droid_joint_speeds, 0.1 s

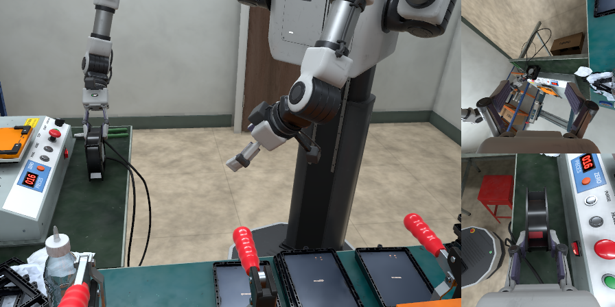R joints 112 57 92 59 -31 25, 507 -472 101, 50 50 -71, 71 -71 0, 37. L joints 122 -5 93 62 -57 -117, 561 61 262, -12 -70 -71, 93 17 -33, 96. Torso joints 738. Camera 1238 492 681, -73 -49 -48, -58 81 5

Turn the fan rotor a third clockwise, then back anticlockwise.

[0.00, 0.00, 0.00, 0.00, 0.00, 0.00, 1.00, 0.00, 0.00, 0.00, 0.00, 0.00, 0.00, 0.00, 0.000]
